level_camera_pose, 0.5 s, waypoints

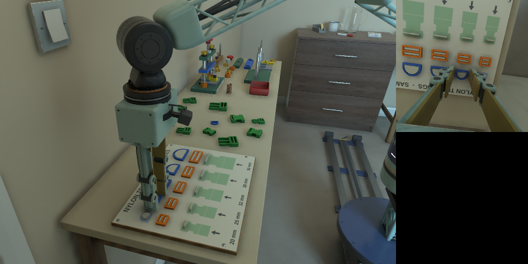R -96 449 523, 0 100 0, -27 0 -96, 40. Camera 484, 0 48 88, 100 -1 0
R476612381500600500473500404040

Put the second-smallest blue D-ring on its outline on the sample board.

R476608381
